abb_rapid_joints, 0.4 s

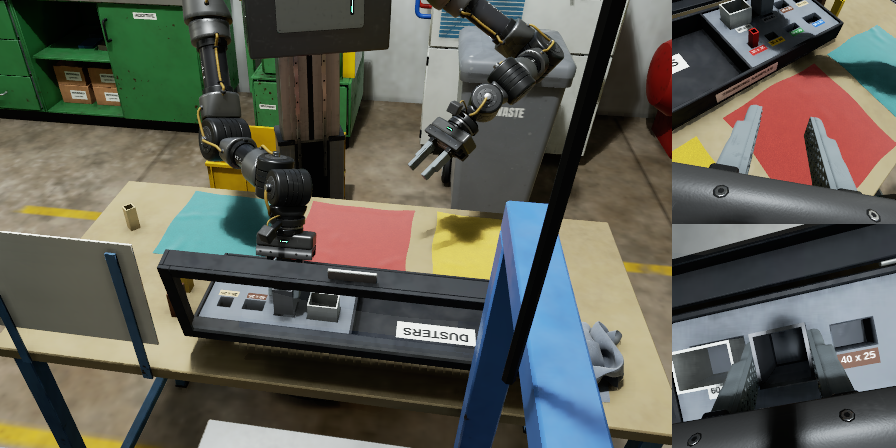R joints 33 2 -27 73 10 -84 35, 666 -178 102, 39 -14 -91, -35 -94 0, 40. L joints 30 53 -43 119 -48 -6 56, 457 166 219, 28 -77 -57, -94 -34 0, 38. Torso joints 937. Base. Camera 1501 -243 884, -79 16 -60, 20 98 0
T_ROB_R: MoveAbsJ [32.6,2.2,-26.8,72.7,9.9,-83.6,34.9], vmax, fine, tool0;
T_ROB_R: g_MoveTo 39.6;
T_ROB_L: MoveAbsJ [29.7,52.8,-43.3,118.8,-47.9,-5.8,56.2], vmax, fine, tool0;
T_ROB_L: g_MoveTo 38.4;
Set_torso [936.7];
Set_base [0.0,0.0,0.0];

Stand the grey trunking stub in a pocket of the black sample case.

T_ROB_R: MoveAbsJ [32.2,2.0,-26.9,71.4,9.9,-82.0,35.0], vmax, fine, tool0;
T_ROB_R: g_MoveTo 35.7;
